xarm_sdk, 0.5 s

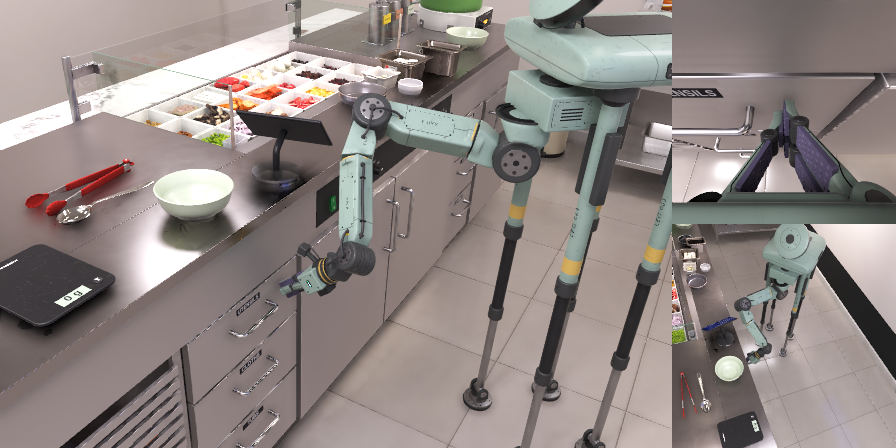R 786 -18 659, 54 -54 -64, -71 -70 0, 0. Camera 1029 1302 1634, -23 -83 -50, -97 25 3
arm.set_servo_cartesian([785.6, -18.1, 659.2, -179.7, -49.8, -45.5])
arm.set_gripper_position(0)

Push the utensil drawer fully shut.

arm.set_servo_cartesian([727.2, 41.7, 699.0, -179.8, -49.8, -45.4])
arm.set_gripper_position(359)
